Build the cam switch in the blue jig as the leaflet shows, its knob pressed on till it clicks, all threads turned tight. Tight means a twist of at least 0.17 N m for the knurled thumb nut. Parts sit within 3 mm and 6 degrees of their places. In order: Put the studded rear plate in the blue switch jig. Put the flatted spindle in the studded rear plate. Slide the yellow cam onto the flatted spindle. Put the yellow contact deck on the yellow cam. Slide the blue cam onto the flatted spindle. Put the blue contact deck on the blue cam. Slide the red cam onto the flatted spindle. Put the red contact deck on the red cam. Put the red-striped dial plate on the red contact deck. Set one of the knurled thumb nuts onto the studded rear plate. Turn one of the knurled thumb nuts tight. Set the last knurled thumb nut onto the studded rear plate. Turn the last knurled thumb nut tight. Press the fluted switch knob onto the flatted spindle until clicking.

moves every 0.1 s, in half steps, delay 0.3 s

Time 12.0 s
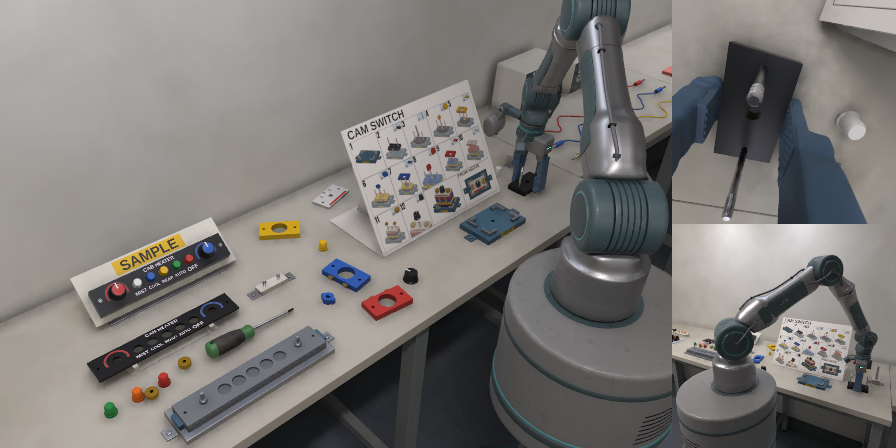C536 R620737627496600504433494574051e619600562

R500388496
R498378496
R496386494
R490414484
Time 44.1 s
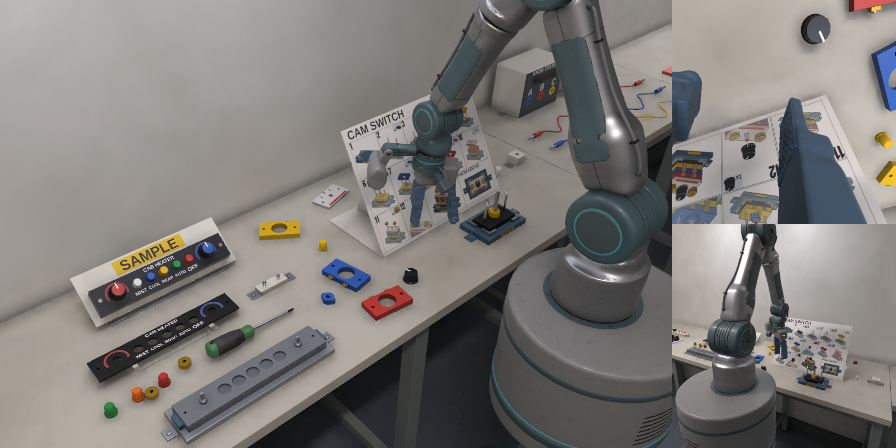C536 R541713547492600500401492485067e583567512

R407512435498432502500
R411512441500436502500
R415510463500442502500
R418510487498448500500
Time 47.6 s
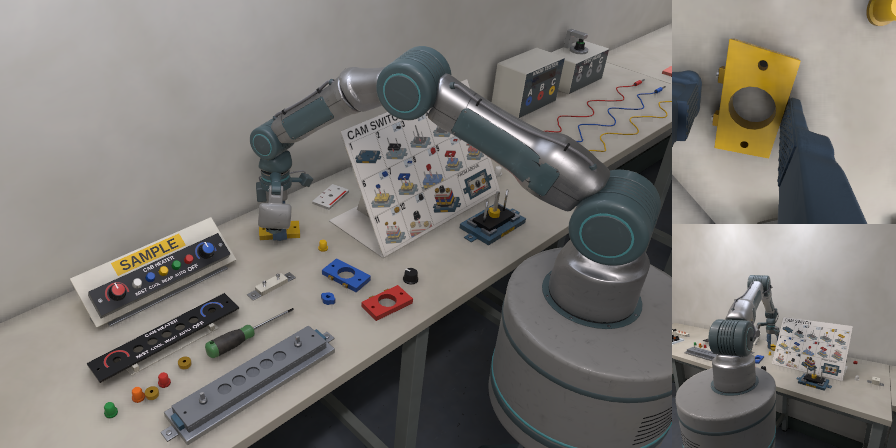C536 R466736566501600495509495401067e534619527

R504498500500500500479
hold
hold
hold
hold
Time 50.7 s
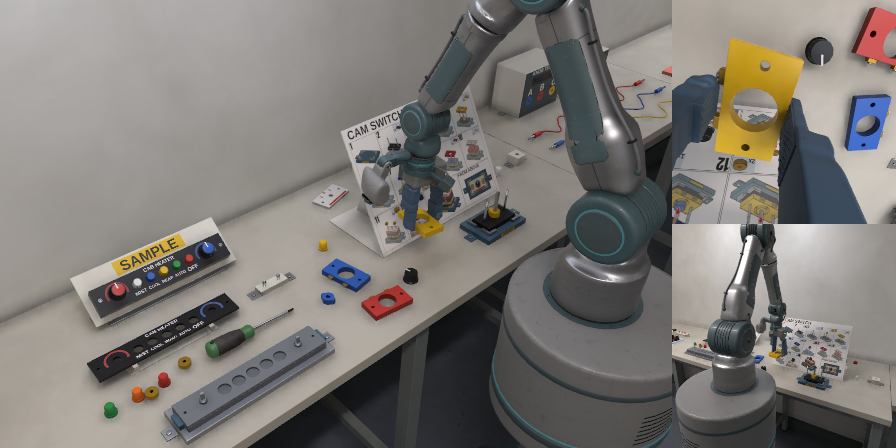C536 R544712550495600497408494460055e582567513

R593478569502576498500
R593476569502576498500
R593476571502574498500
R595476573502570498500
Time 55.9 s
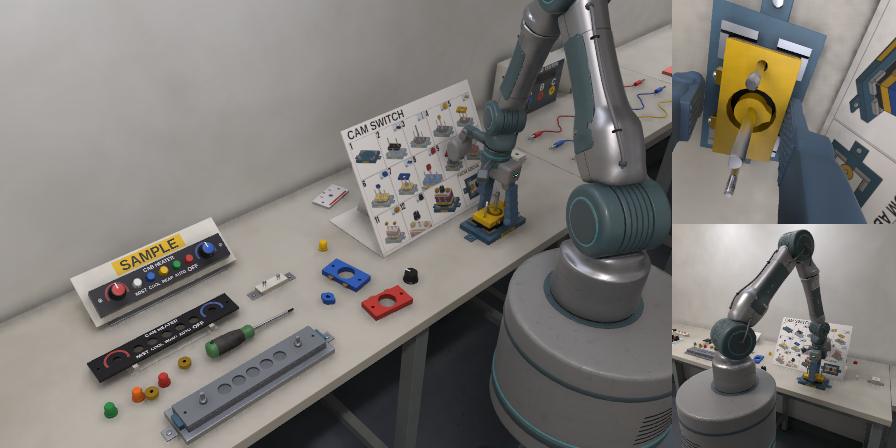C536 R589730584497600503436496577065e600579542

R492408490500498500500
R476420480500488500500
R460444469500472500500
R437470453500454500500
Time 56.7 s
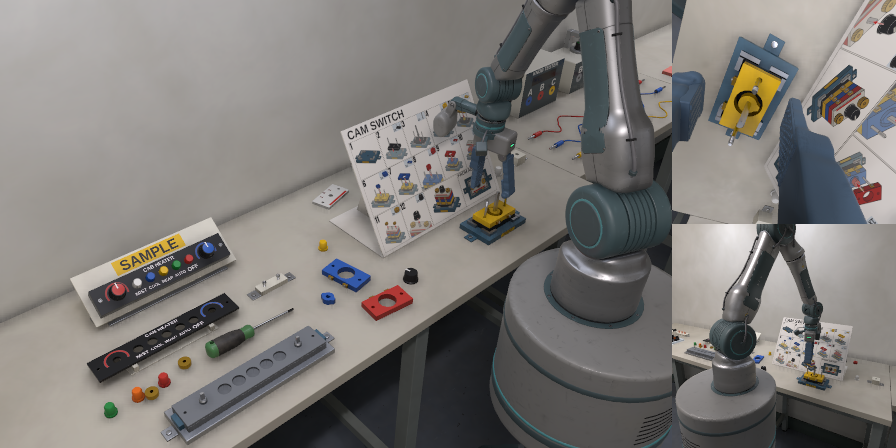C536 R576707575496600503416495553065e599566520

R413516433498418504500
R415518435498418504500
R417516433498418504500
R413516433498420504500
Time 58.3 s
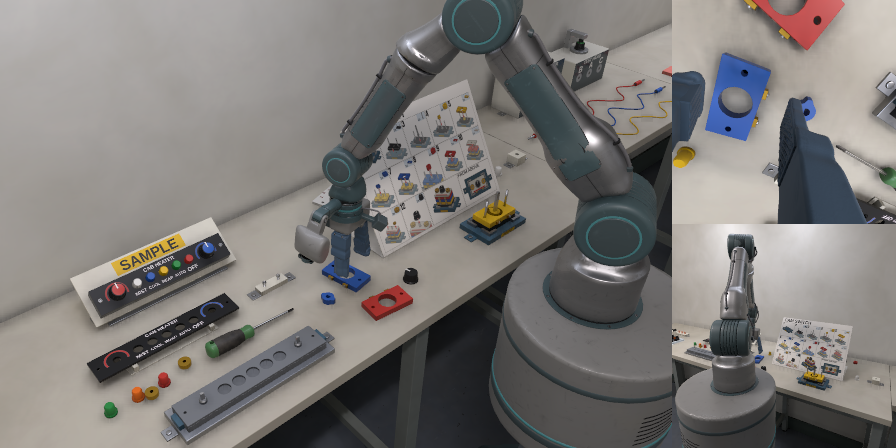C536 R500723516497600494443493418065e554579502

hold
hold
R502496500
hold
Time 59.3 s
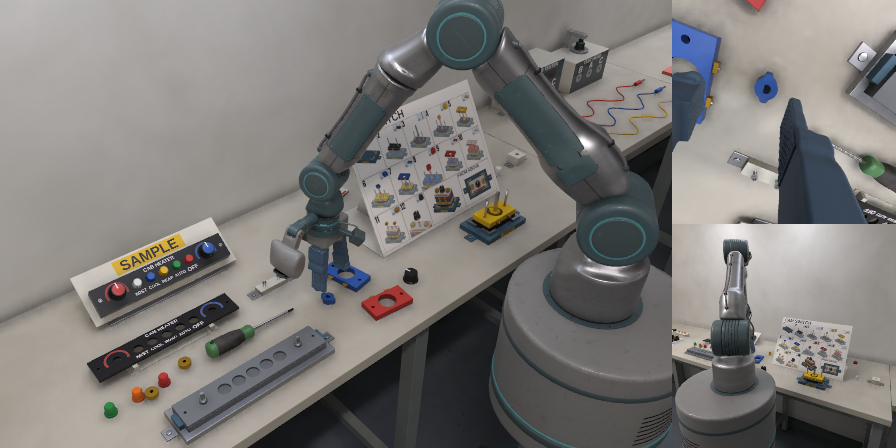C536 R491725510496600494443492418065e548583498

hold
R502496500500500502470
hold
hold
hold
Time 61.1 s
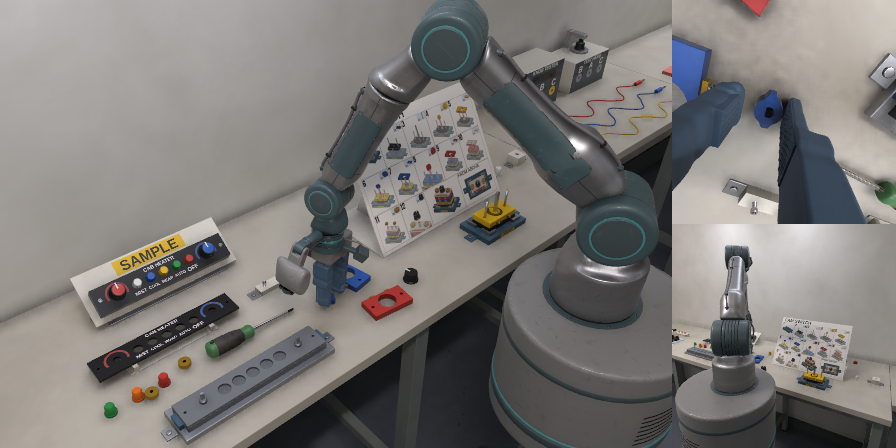C536 R493735510495600494443492418035e543588500

R502500500500500500480
hold
hold
hold
hold
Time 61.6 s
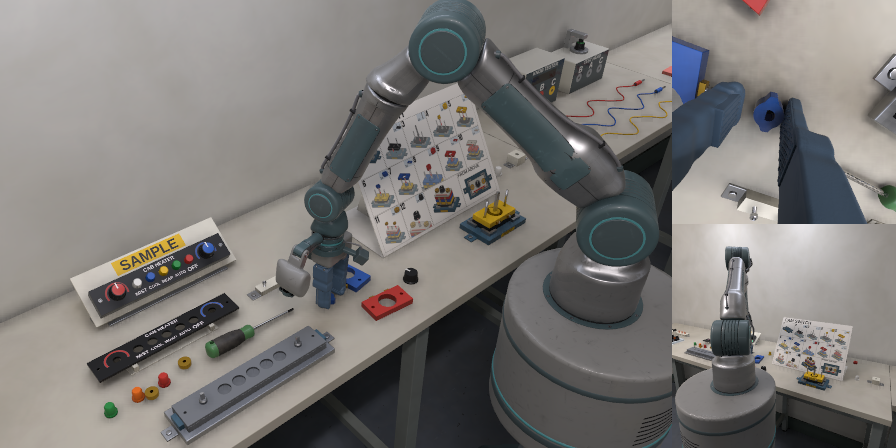C536 R493736510495600493443492418035e542589500

hold
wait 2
R506480502
R512462508
R536454523
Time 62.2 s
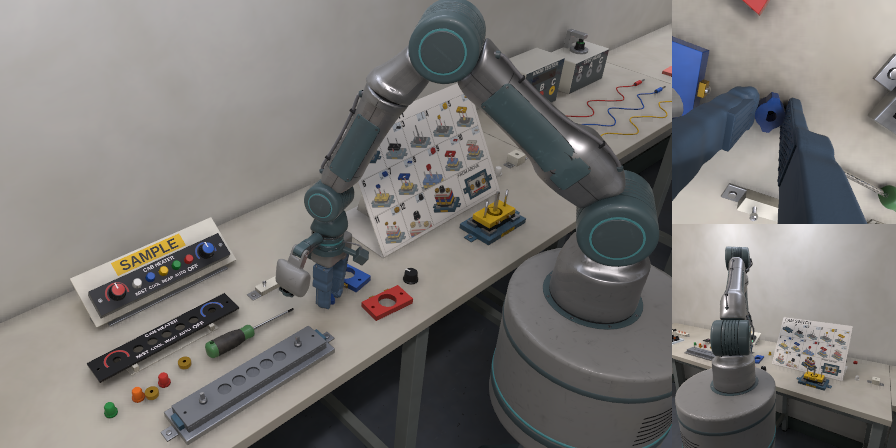C536 R493736510495600493443492418023e542589500

R563458543
R585466563
R597472573
R605476576
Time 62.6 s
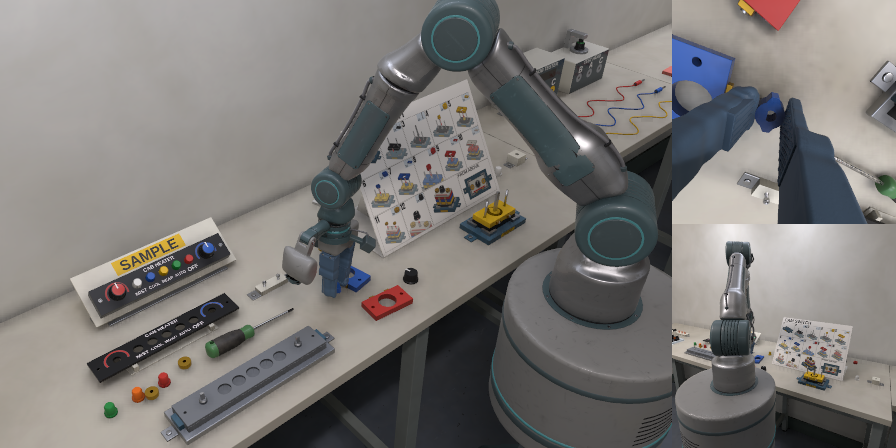C536 R500729515495600493443492418023e550582502

R607476576502502498500
R605476576502514498500
R603476576502528498500
R599476575500548498500
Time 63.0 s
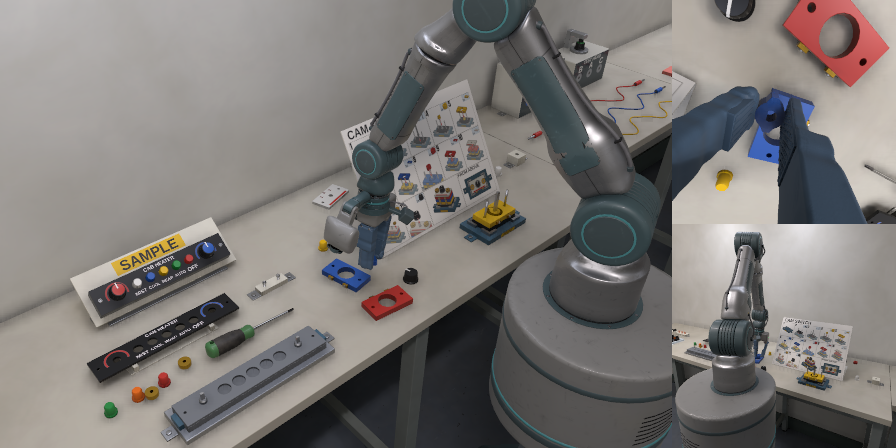C536 R518724529494600493443491418023e560577509

R597476571500564498500
R593478569500574498500
R589478567502578498500
R587480567502580498500
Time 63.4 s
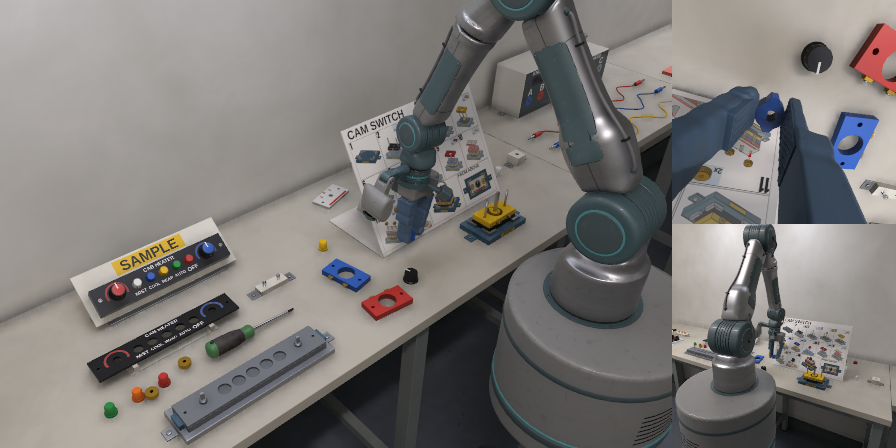C536 R539719545492600494424491436023e575571516

R587480565502582500500
R587480565502582500500
R587478567502582498500
R589478569502580498500
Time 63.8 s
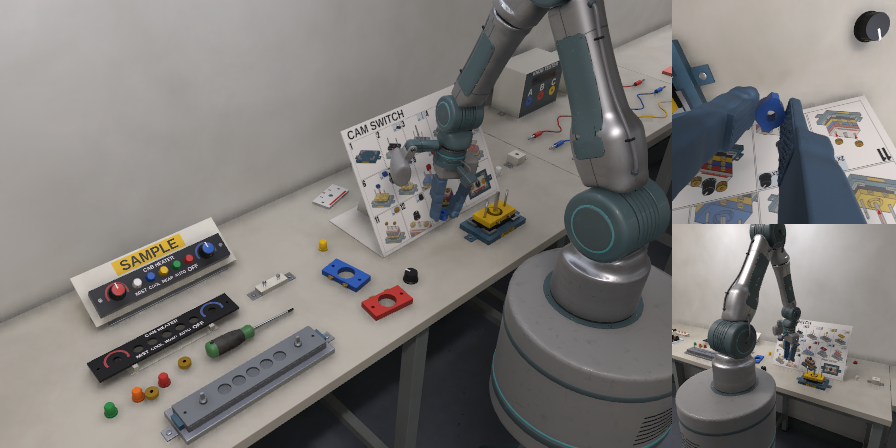C536 R558715560491600499401490488023e587568519

R589480569502578498500
R587482565502570498500
R581486561502560498500
R561496545502540498500
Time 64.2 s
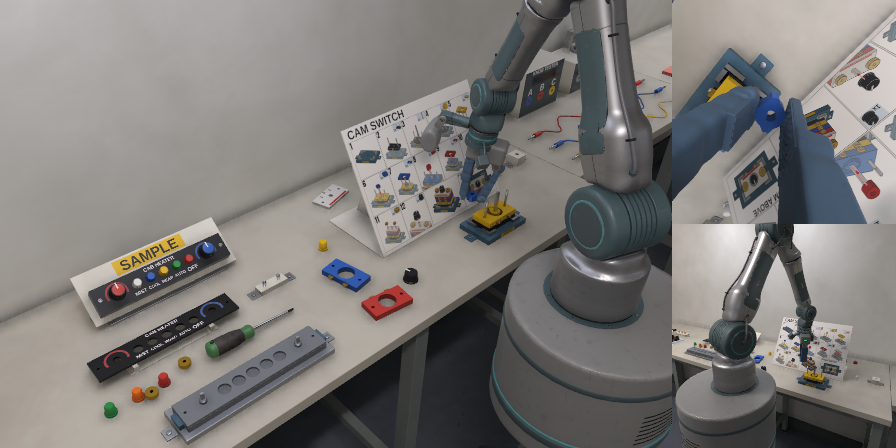C536 R576711574491599505412490546023e598566521

R538506527502522498500
R516508512
R504502504500502500500
hold
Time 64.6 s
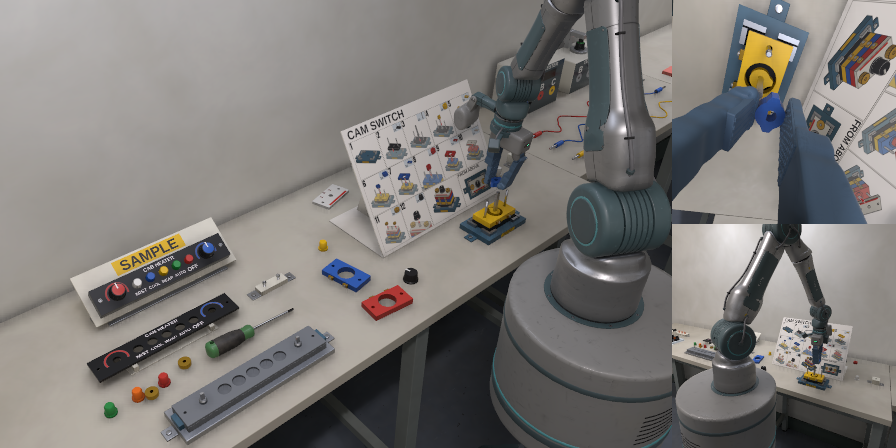C536 R591709585494599508434490575023e605567525

hold
hold
hold
R498498496
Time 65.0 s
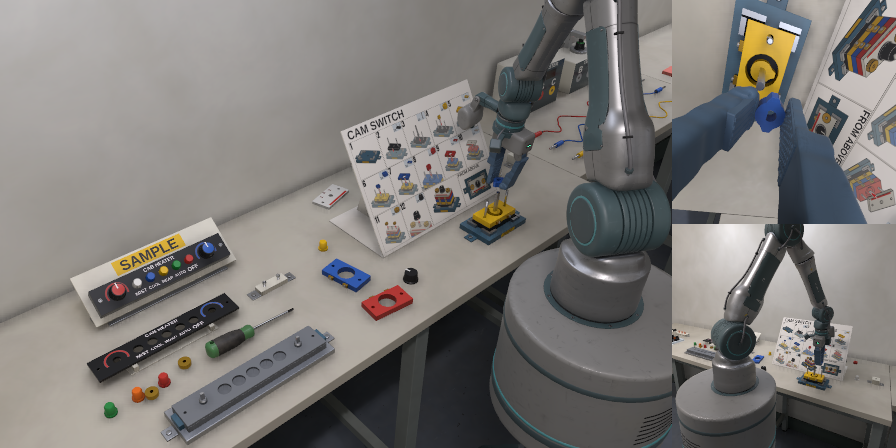C536 R592710587494599508436490576023e606568527

hold
R498498496
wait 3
R500498488
R498498480
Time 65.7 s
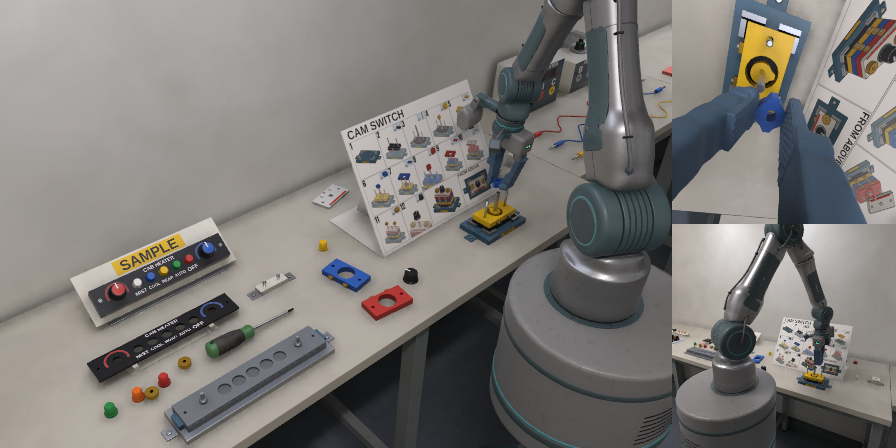C536 R592710586494599508436490576023e606568527

R498500476
R498502478
R498502484
R498502492
R500504496
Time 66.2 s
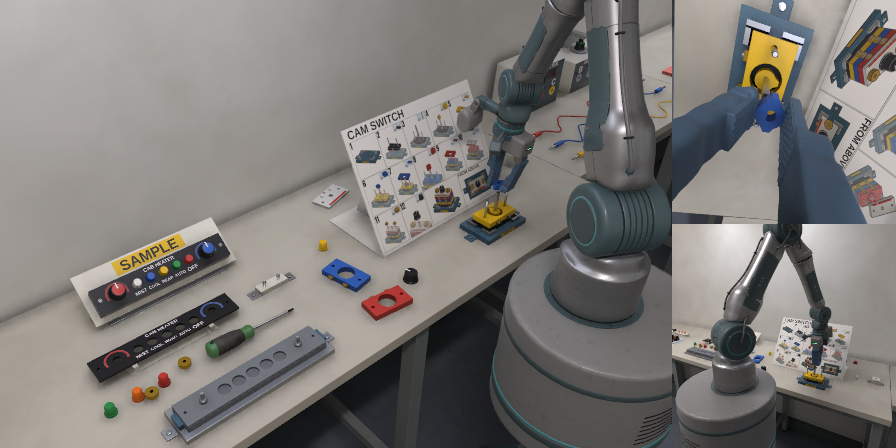C536 R592711583494599508436490576023e606567525

R500506498
R500506498
R500506498
hold
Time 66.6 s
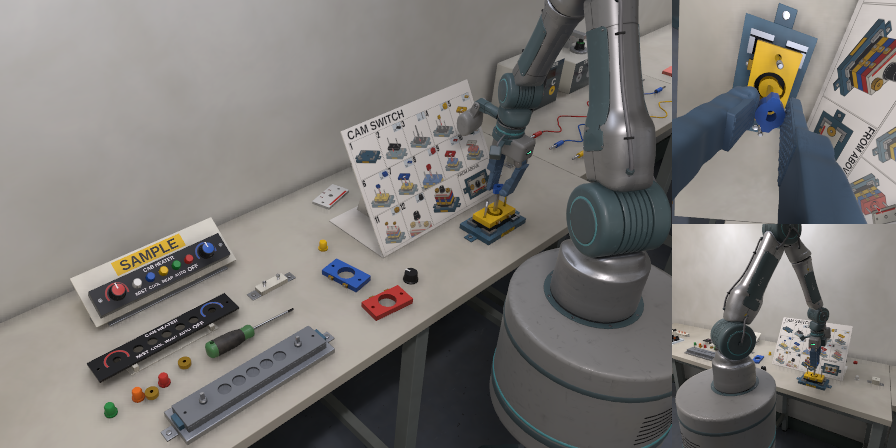C536 R592712581494599508436490576023e606567525

hold
hold
R500510496
R500522498
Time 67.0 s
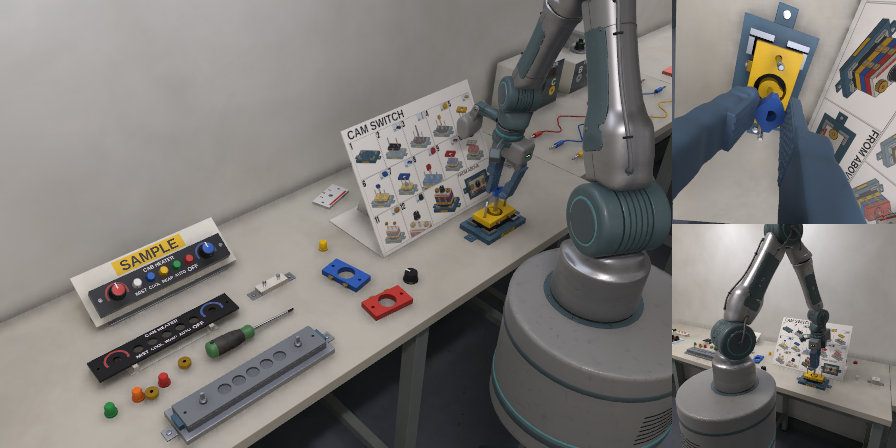C536 R592713582494599508436490576023e605568526

R500530498
R500532498
R500534498
R500532498
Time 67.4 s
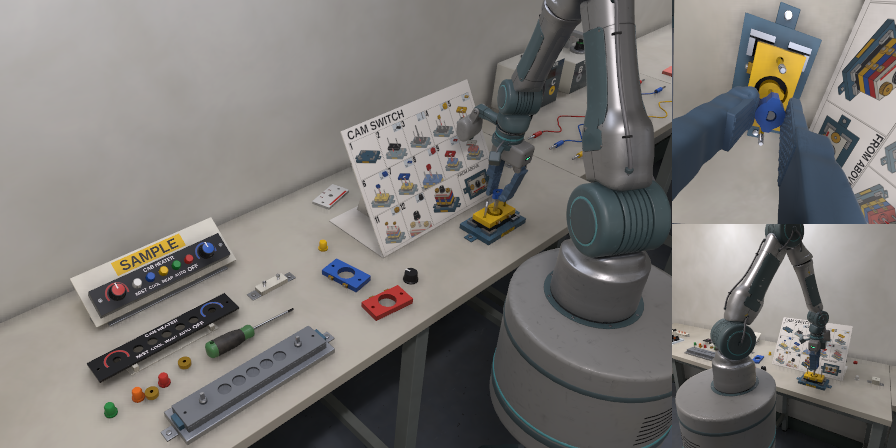C536 R592716581494599508436490576023e605569529

R500524498
R500514498
R500506498
hold
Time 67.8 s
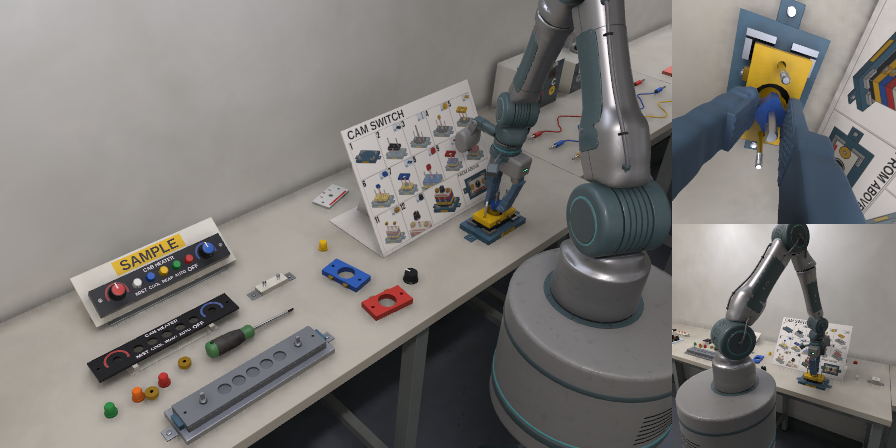C536 R592723581494600508436490576023e604573535

hold
R498498498500500502510
R498498500
R498498500
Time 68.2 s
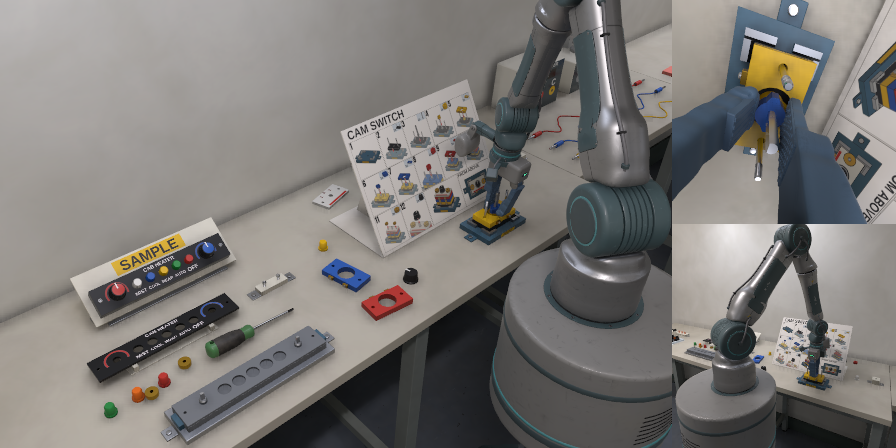C536 R592725581494599508436490576023e603574537

hold
hold
hold
hold
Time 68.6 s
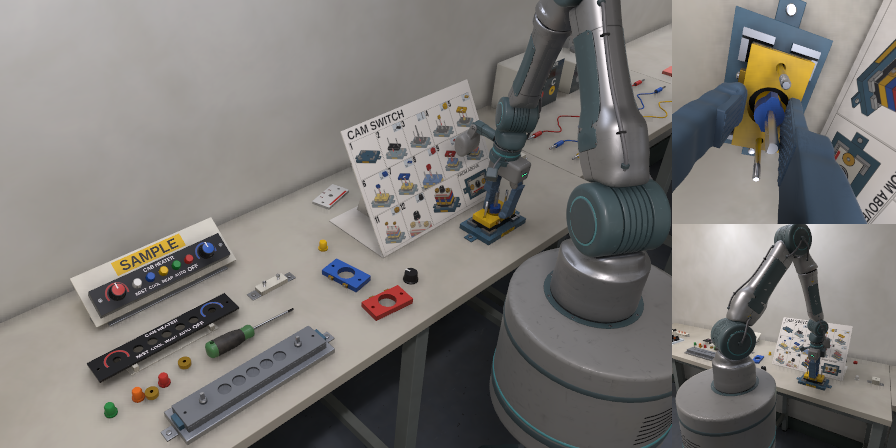C536 R591725582493599508436490576033e604575537

R500474498500500500534
R498450496
R486436488500496498500
R468436478500488498500
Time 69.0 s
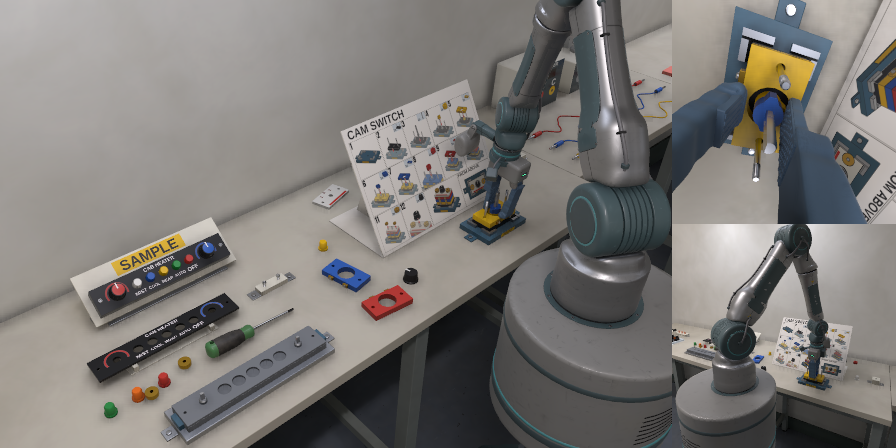C536 R591725582493599508436490576033e603575537

R446452467500468500500
R427472455500444500500
R417490449498428498500
R415498447498418498500
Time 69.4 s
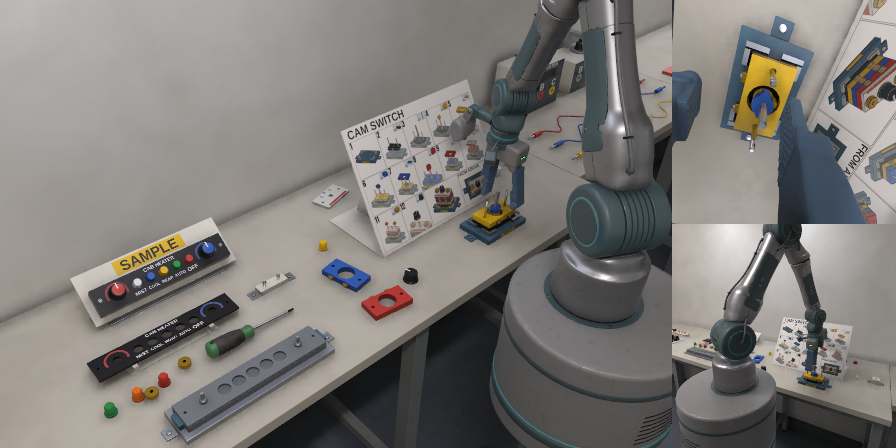C536 R587712579493599508431490572067e604568526

R415504447498414498500
R417504447498412500500
R419504447498412500500
R419504447500412500500
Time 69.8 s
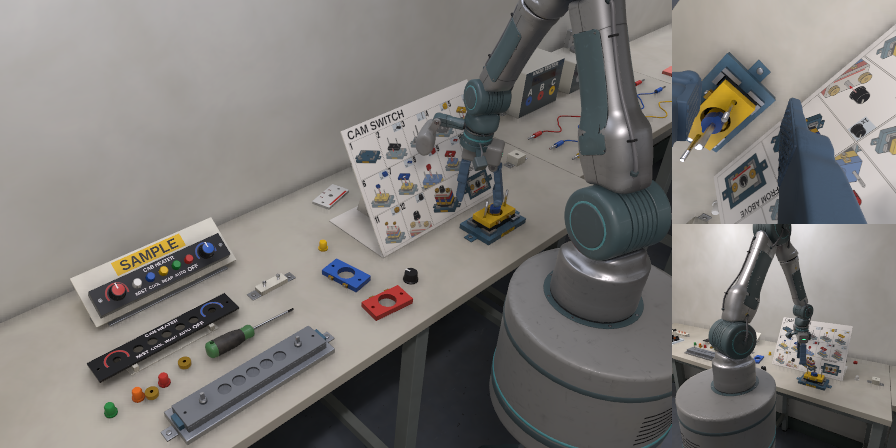C536 R569710568493600503404492525067e597566520

R415504447500412500500
R411506445500416500500
R405506441500430500500
R397506438500448500500
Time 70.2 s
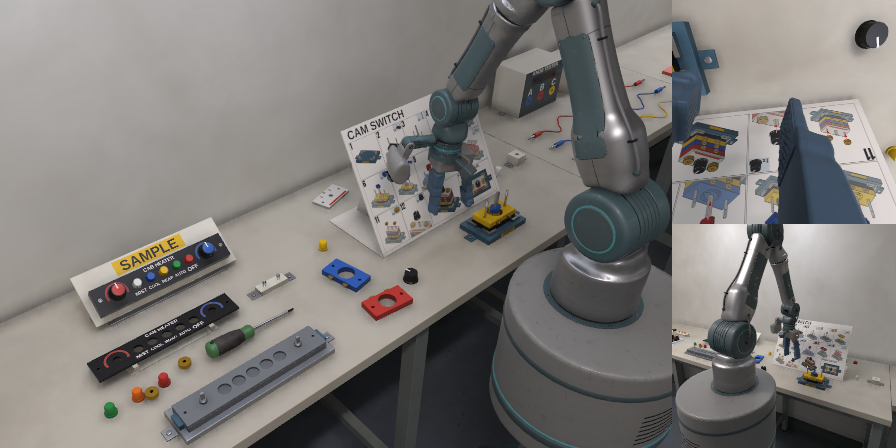C536 R550712556494600498411494454067e585567516

R391506434498472500500
R387506432498490502500
R385508430
R387510432
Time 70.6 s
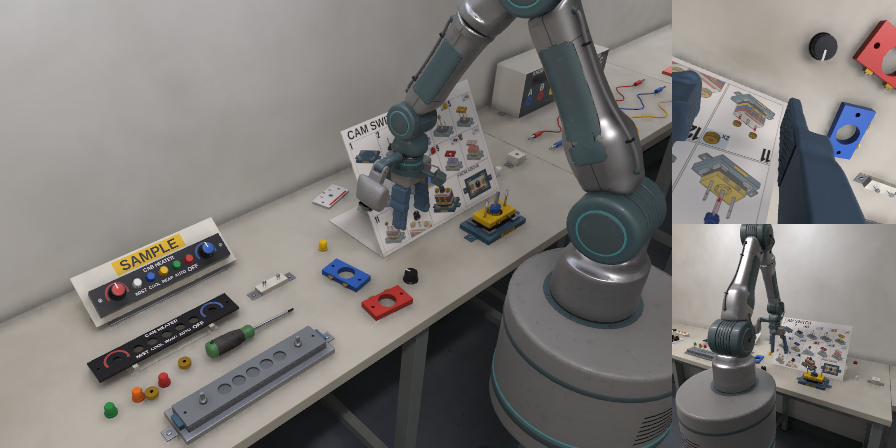C536 R531713545497600497435496424067e576569512

R403522439
R423534453
R452542471
R476540486
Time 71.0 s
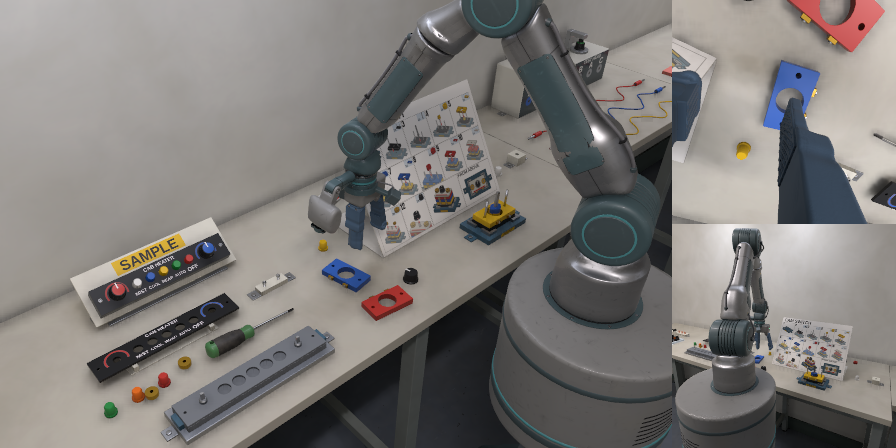C536 R505716529497600497437496423067e559576505

R494524494
R500506498
hold
hold
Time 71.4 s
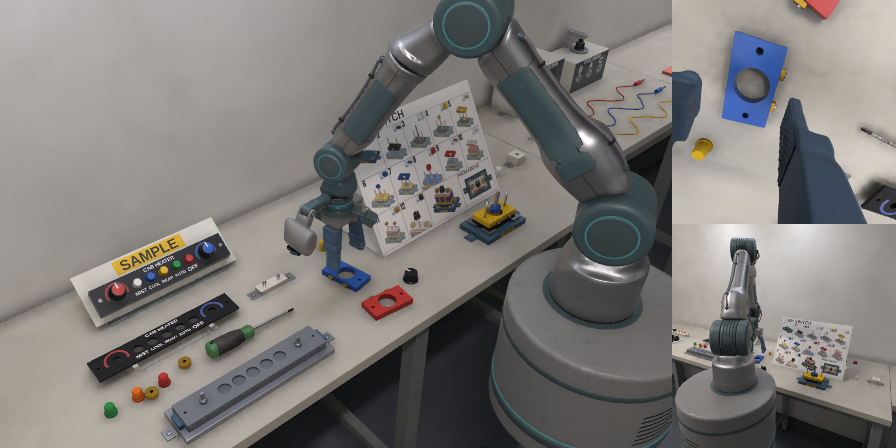C536 R498724525497600496436495423067e552581505

hold
hold
hold
R504498502
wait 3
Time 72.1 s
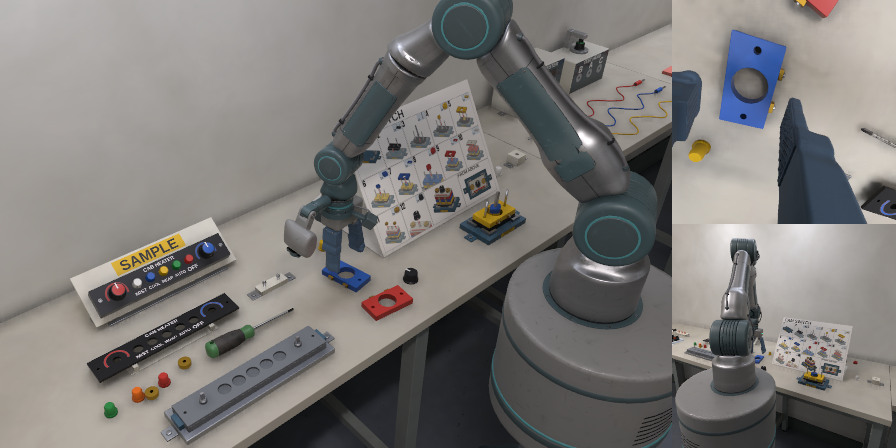C536 R498724525496600496436494423067e551582505

R506512498
R508526498
R508534498
R506532500
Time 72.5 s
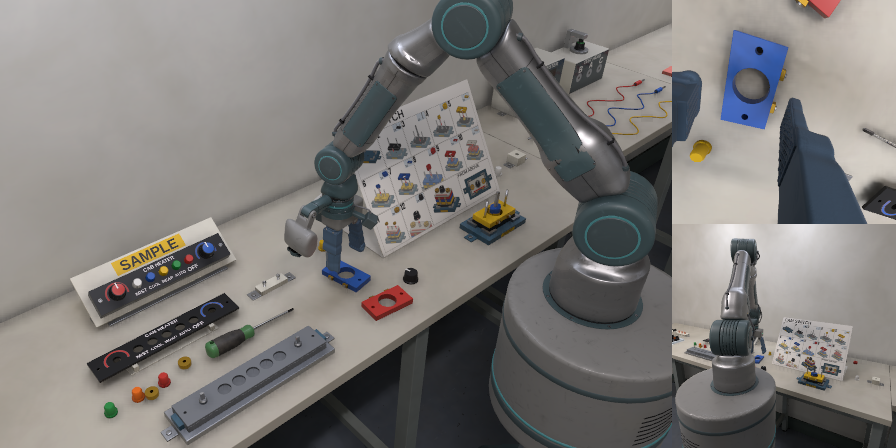C536 R498724525496600496436494423067e551582505

R504530500
R502526500500500500500
R504520500
R502512500
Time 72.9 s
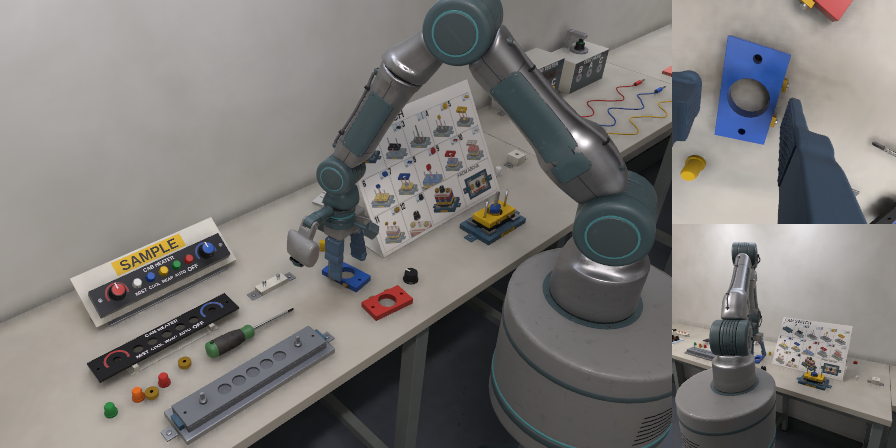C536 R499731525496600496436494423067e548586507

hold
hold
R502498498500500500479
hold
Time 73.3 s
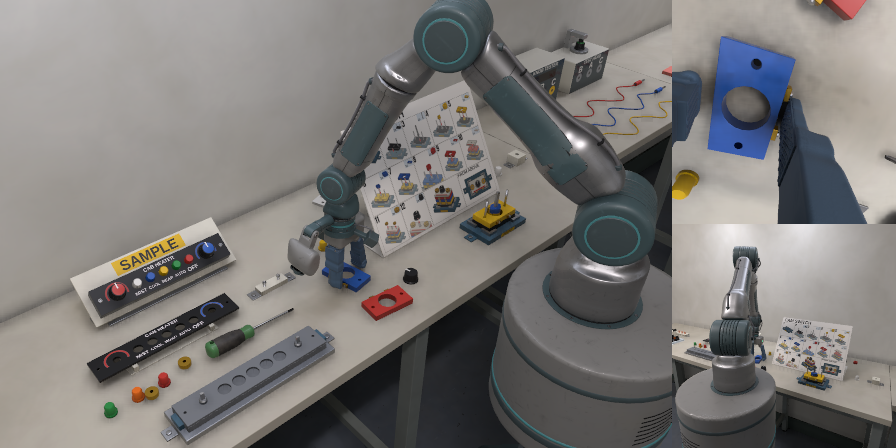C536 R499736525497600496436495423067e545589508

hold
R502498500
hold
hold
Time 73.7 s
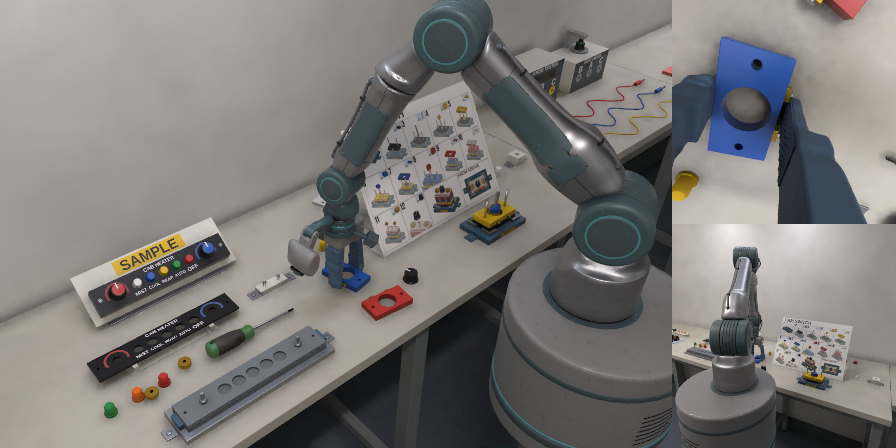C536 R499736525497600496436495423056e545589508

R502476500
R504450500
R508422502
R516410504
R536418515
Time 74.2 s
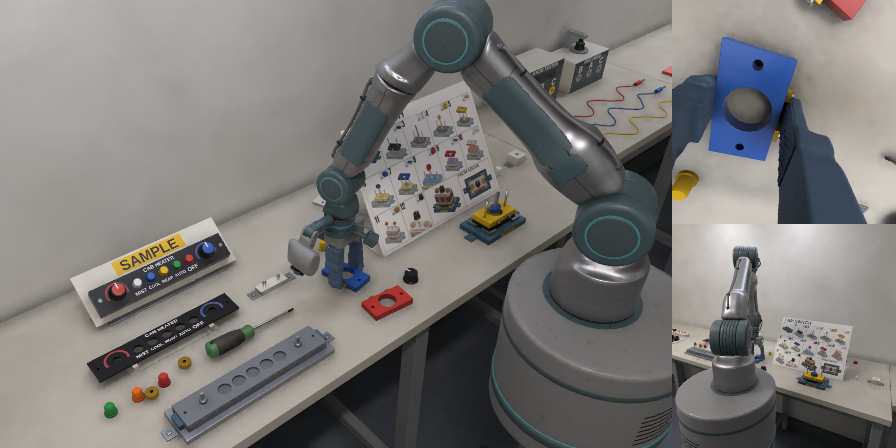C536 R499735525497600496436495423055e546588508

R560436527
R589458541500498498500
R609474550500490498500
R619486554500474498500
